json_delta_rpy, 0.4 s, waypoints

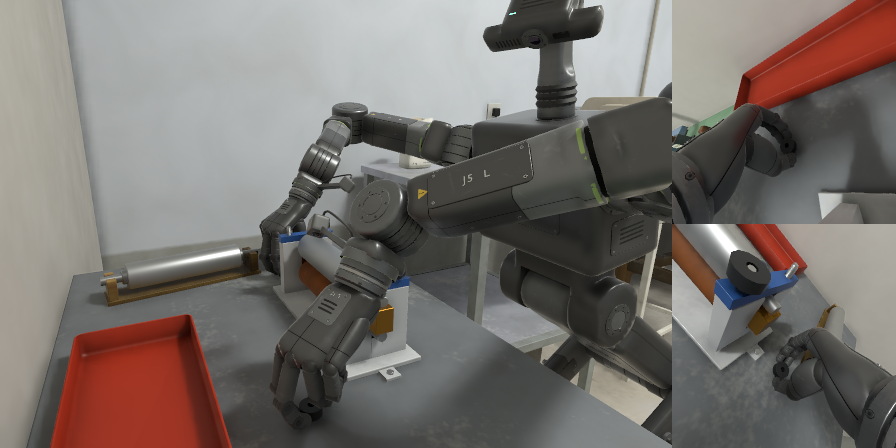R 496 -219 16, 1 0 -100, 94 35 1, 23, tips 14 28 124, 24 65 125, 7 66 125, -11 43 56, -22 42 51. L 597 193 18, 1 -2 -100, -94 -35 0, 23, tips 15 -27 125, 24 -65 125, 7 -64 125, -10 -43 56, -22 -41 51. Base. Camera 738 584 340, -39 -88 -27, -92 40 0

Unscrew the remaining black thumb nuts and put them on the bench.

{"right": {"position": {"x": 0.2, "y": -0.5, "z": 30.3}, "rotation": {"roll": 0.0, "pitch": 0.2, "yaw": -5.4}, "grip": 0.37, "thumb": {"thumb_x": 1.1, "thumb_y": -6.7, "thumb_z": 0.0}, "index": {"index_x": 0.1, "index_y": 6.3, "index_z": 0.1}, "middle": {"middle_x": 0.0, "middle_y": 6.3, "middle_z": 0.1}, "ring": {"ring_x": 0.0, "ring_y": -1.5, "ring_z": 4.0}, "little": {"little_x": 1.0, "little_y": -2.5, "little_z": 2.5}}, "left": {"position": {"x": -0.3, "y": -0.1, "z": 33.2}, "rotation": {"roll": 0.0, "pitch": 0.2, "yaw": -5.4}, "grip": 0.38, "thumb": {"thumb_x": -0.1, "thumb_y": 6.8, "thumb_z": 0.0}, "index": {"index_x": 0.0, "index_y": -7.3, "index_z": -0.1}, "middle": {"middle_x": 0.0, "middle_y": -8.4, "middle_z": -0.1}, "ring": {"ring_x": 0.0, "ring_y": 1.5, "ring_z": 4.0}, "little": {"little_x": 0.0, "little_y": 0.5, "little_z": 2.5}}, "base": {"forward": 0.2, "left": 0.0, "turn_left": 0.0}}
